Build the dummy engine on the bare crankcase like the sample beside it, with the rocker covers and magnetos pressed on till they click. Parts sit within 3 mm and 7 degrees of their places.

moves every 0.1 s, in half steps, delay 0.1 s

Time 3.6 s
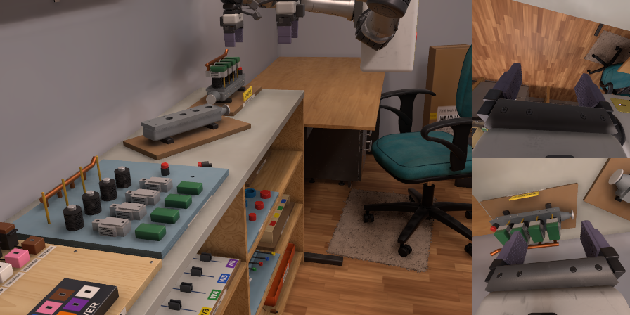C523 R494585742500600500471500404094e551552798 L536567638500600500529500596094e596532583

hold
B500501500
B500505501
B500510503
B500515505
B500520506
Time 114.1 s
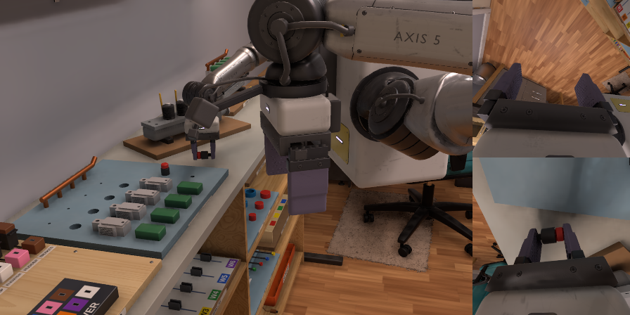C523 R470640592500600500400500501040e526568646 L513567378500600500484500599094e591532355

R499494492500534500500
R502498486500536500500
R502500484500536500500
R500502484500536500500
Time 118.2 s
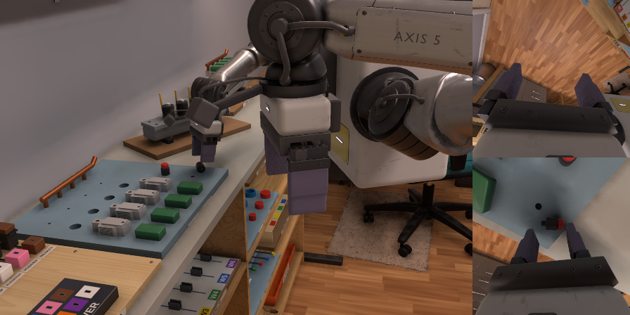C523 R470634575483598491453500588047e522572645 L513567378500600500484500599094e591532355

R496492503488470519500
R496494503488470517500
R495494505486472514500
R495496507486472514500
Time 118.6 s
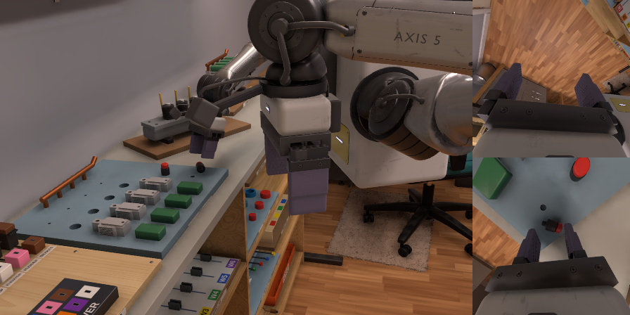C523 R469632575474594477434500575044e530566646 L513567378500600500484500599094e591532355

R495498509484470514500
R495500509484470514500
R495500509484470512500
R495498507482470512500
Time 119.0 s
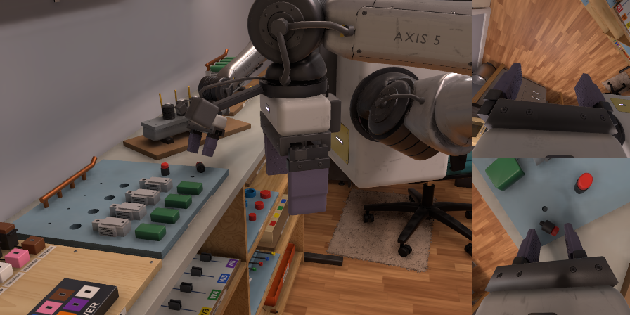C523 R468632577472587461419500558044e536560647 L513567378500600500484500599094e591532355

R495498509480470512500
R497498510483470510500
R497498510483470508500
R497498508481470508500
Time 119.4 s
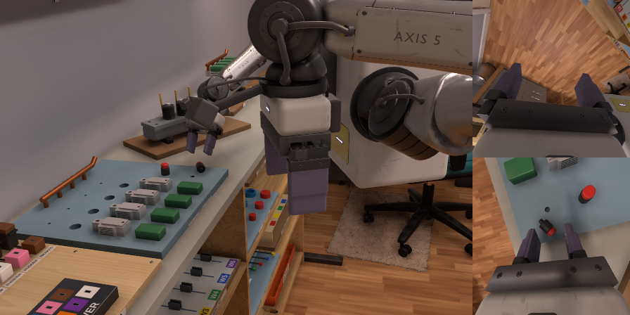C523 R467631579476579443408500539044e538559647 L513567378500600500484500599094e591532355

R499498508479470507500
R499498508479470505500
R499498508479470503500
R499498510479470503500
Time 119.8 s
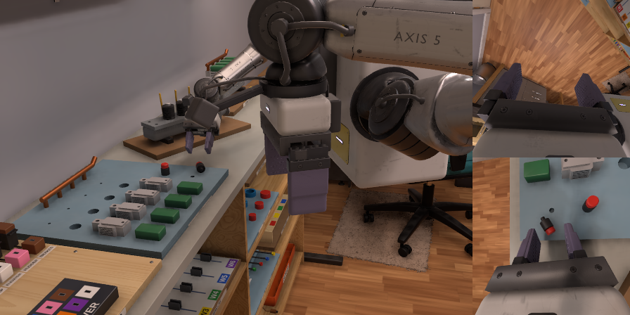C523 R467631581488568428401500517044e538561647 L513567378500600500484500599094e591532355

R499496510479470503500
R501496510480470501500
R501496510480472500500
R499498508482474498500
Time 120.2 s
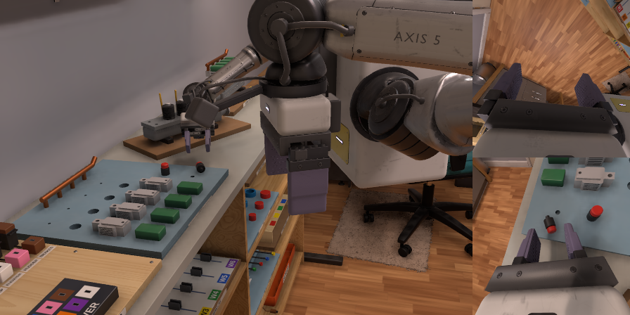C523 R467630584504555417400500495044e533565647 L513567378500600500484500599094e591532355

R499500506486480498500
R499498506490486499500
R501500504494488499500
R501500504496492500500
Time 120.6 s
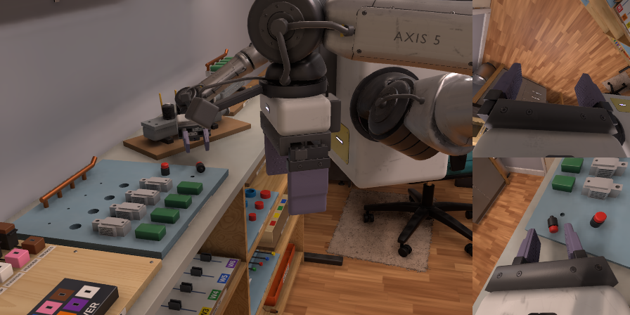C523 R467630585517547413402500481044e528569646 L513567378500600500484500599094e591532355

R500500502496496500500
R500500500
hold
hold
hold
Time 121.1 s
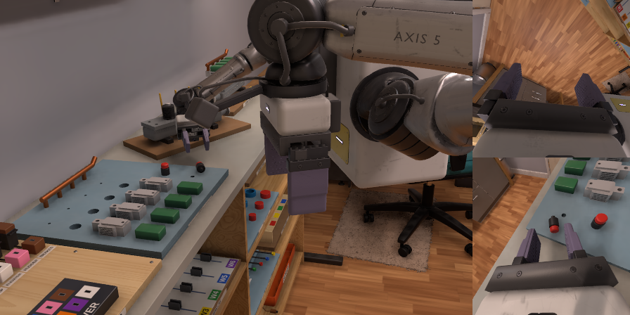C523 R467630586520545413402499478044e527570646 L513567378500600500484500599094e591532355

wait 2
R501508494502500500493
R500518486
R501526474500500498500
R504530468
R506530465
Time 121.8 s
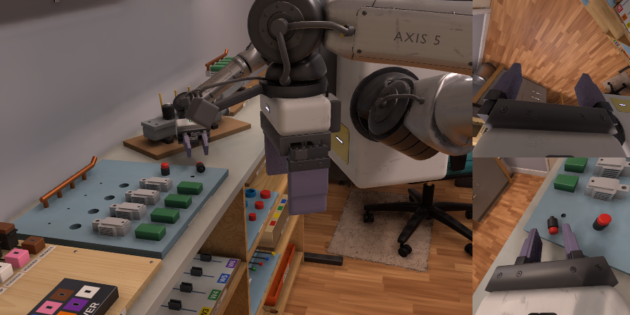C523 R467633583520545413403500478037e525572645 L513567378500600500484500599094e591532355

R508524465
R507518473
R504512484
R501506492
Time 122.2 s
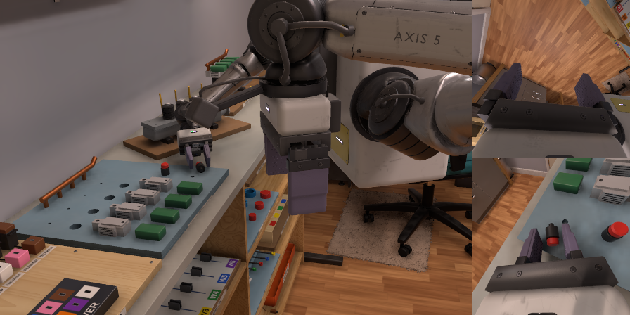C523 R468639575520545413403500478037e522574645 L513567378500600500484500599094e591532355

hold
hold
R500500500500500500463
hold
hold
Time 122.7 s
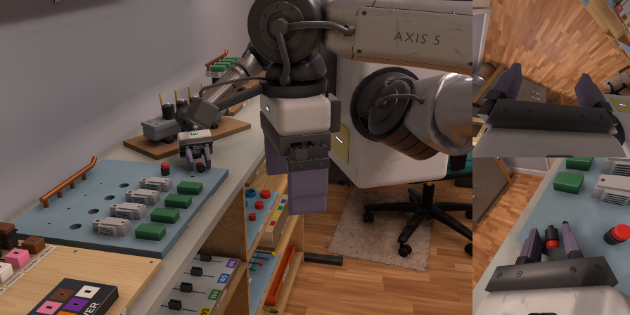C523 R469639574520545413403500478037e522575644 L513567378500600500484500599094e591532355

hold
hold
hold
R500492500
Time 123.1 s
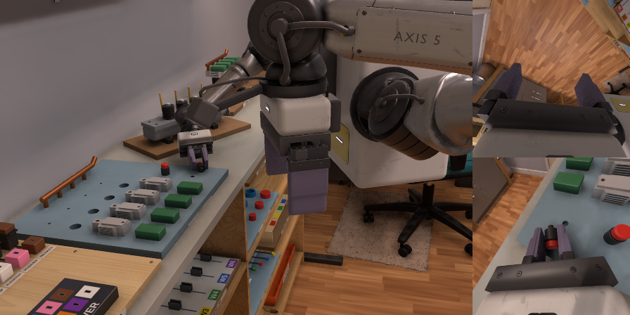C523 R469639574520545413403500478022e522575644 L513567378500600500484500599094e591532355

R500480500502500500500
R500472502508500501500
R500468502514498504500
R495468509522498505500
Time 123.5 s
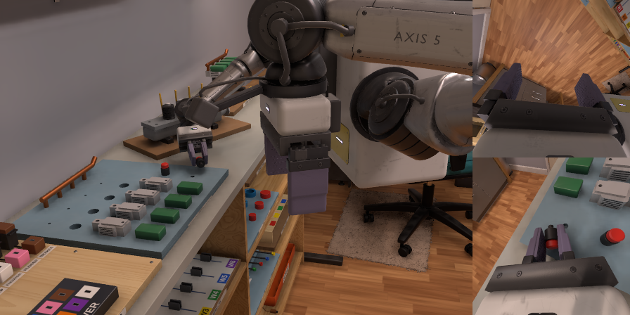C523 R469635575520549415403501478022e523573645 L513567378500600500484500599094e591532355

R487470523528498505500
R477474535531496508500
R470480547535496508500
R465484554537498509500
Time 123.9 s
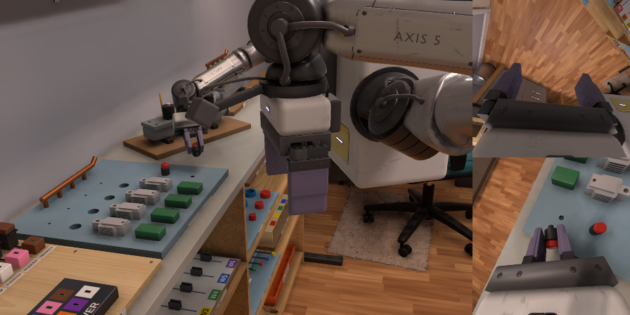C523 R465629580518567428403500475022e526570646 L513567378500600500484500599094e591532355

R465486556535498510500
R465486556535498510500
R467484556537498509500
R465484556537496509500
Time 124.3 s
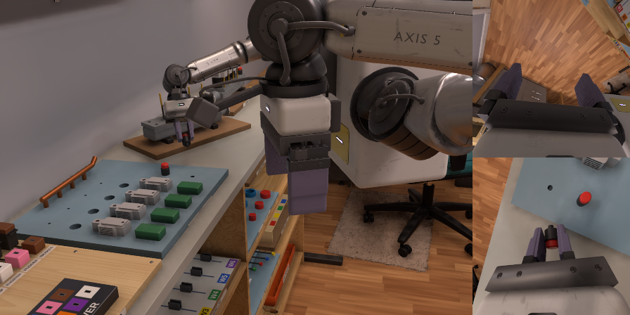C523 R457626593514585450403500474022e525569646 L513567378500600500484500599094e591532355

R465484556535496510500
R465484556535498510500
R465482556535498510500
R465482556535498510500
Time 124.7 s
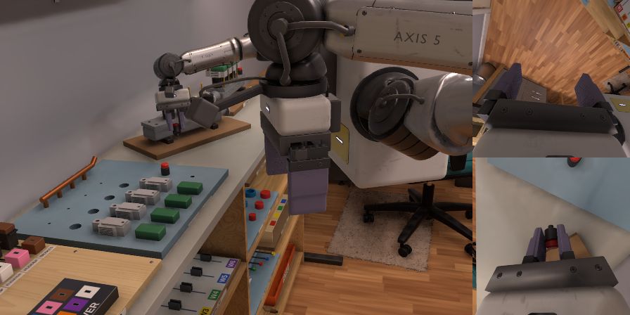C523 R448621607507597478404500472022e522569645 L513567378500600500484500599094e591532355

R465482556537498511500
R465480556537496511500
R463480556535496510500
R463484558535498510500
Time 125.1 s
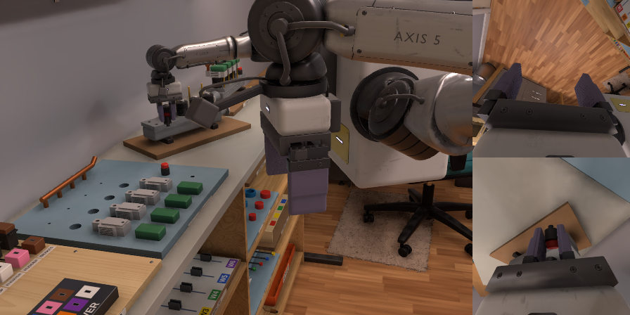C523 R441617618500600502405500470022e519570644 L513567378500600500484500599094e591532355

R463488558535498512500
R465494554535496512500e486498496
R470500549533496510500
R477508537527498509500
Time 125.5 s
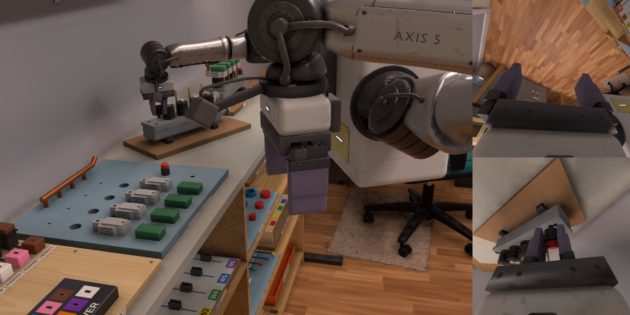C523 R433615630491596527405500468022e516571643 L513567378500600500484500599094e591532355

R485518524523498507500
R492518513517498506500
R497514506511500505500
R500508502506500503500
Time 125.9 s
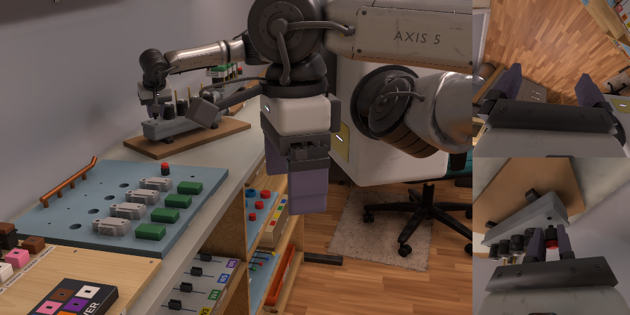C523 R430618635485590542406500467022e514572642 L513567378500600500484500599094e591532355

R500504500
hold
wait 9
R500502500
R500506500
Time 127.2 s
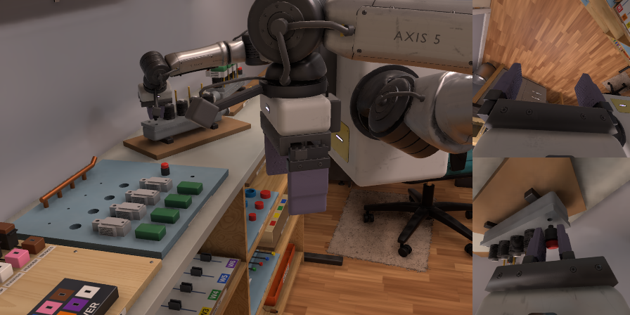C523 R430619635485589543406500467022e514572642 L513567378500600500484500599094e591532355

R500510498
R500510498
R500510498
R500510500
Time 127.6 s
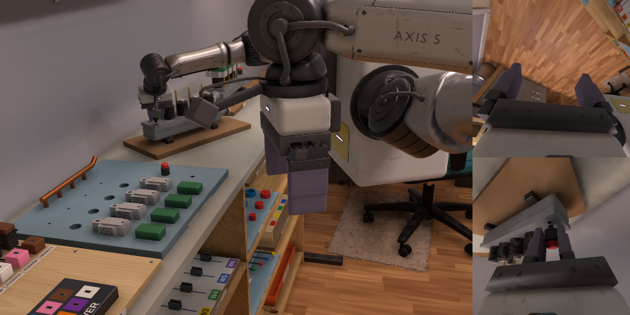C523 R431621635485589543406500467022e514572642 L513567378500600500484500599094e591532355

R500510500
R500510500
R500510500
R502514500
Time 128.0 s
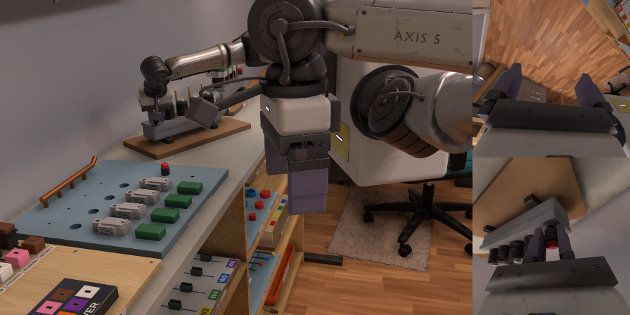C523 R430623635485589543406500467022e514573642 L513567378500600500484500599094e591532355

R502518500
R502522500
R502502498
hold
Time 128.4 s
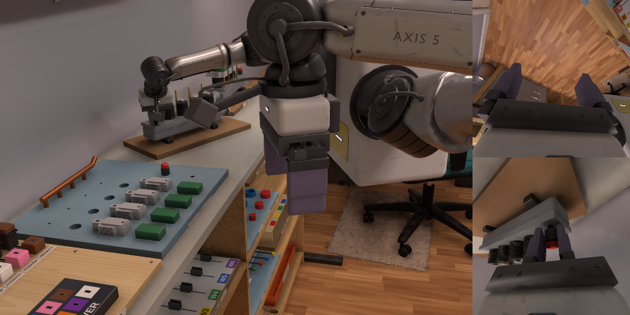C523 R430623635484589544406499467023e514573642 L513567378500600500484500599094e591532355

hold
R500500500500500500500
hold
hold
hold
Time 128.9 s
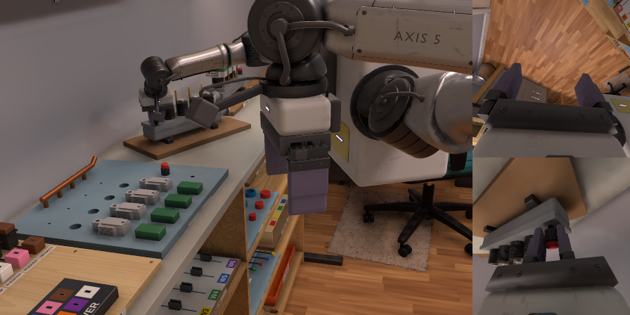C523 R431623635485589543406500467022e514573642 L513567378500600500484500599094e591532355

R500502500
R498502502
R498504502
hold
R500506500
R500508500
R500512500
R500516500
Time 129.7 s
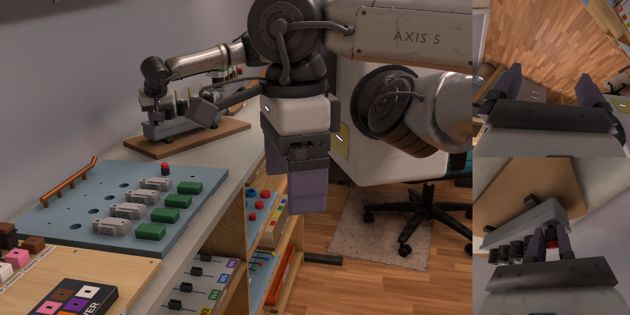C523 R431623635485589543406500467022e514573642 L513567378500600500484500599094e591532355

R500520500
R500524500
R500528498
R502502496498500500500
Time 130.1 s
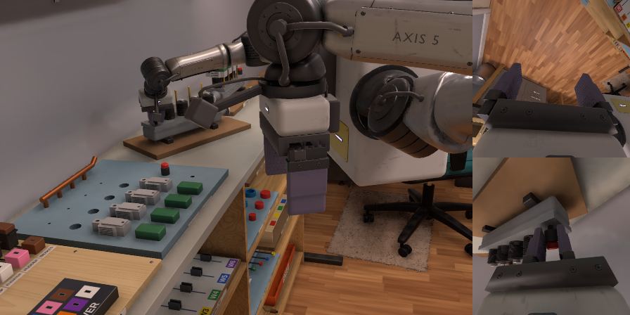C523 R430623636484588544406499467023e514573642 L513567378500600500484500599094e591532355

R503500492498500498500
hold
hold
hold
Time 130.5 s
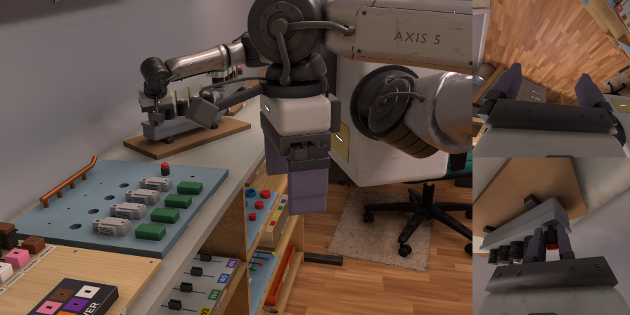C523 R430623635485589544406500467022e514573642 L513567378500600500484500599094e591532355

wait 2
R500504500498498498500
R500506500
R500506500500500500500
hold
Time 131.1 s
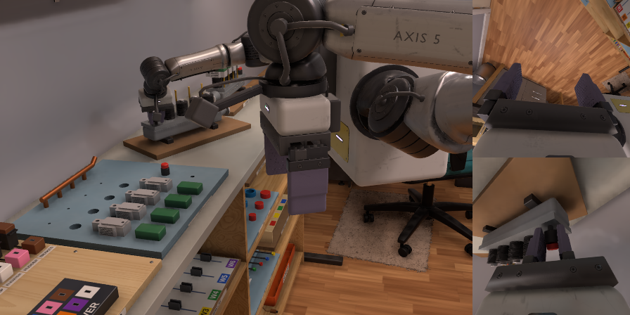C523 R430623635485589543406500467022e514573642 L513567378500600500484500599094e591532355

hold
R500508500
hold
R502506500
R500506500
R498506498
R498508498
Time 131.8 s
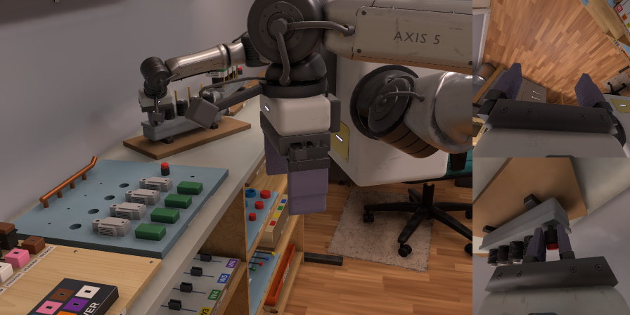C523 R430623635485589544406500467022e514573642 L513567378500600500484500599094e591532355

R498508500
R498506502
R496506501
R498506502
R500506504
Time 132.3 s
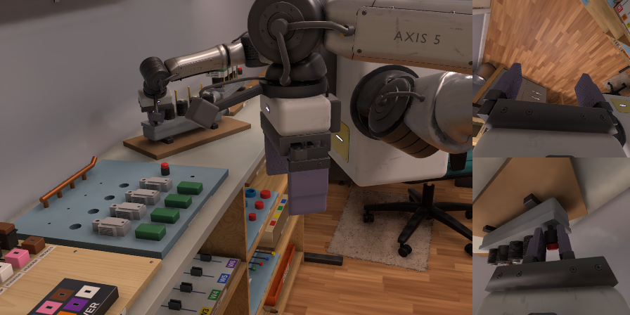C523 R430623635485589543406500467022e514573642 L513567378500600500484500599094e591532355

hold
R502506502
R504506502
R506506501
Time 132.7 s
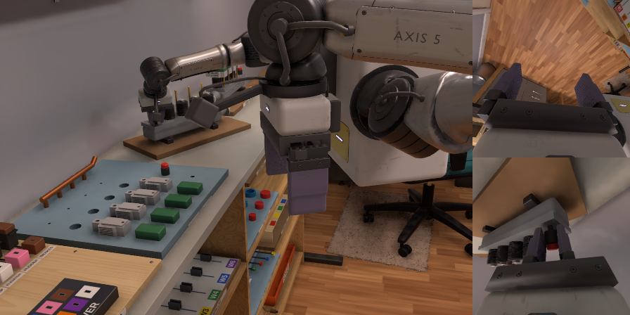C523 R430623635485589543406500467022e514573642 L513567378500600500484500599094e591532355

hold
R506506499
R508508497
R506508497
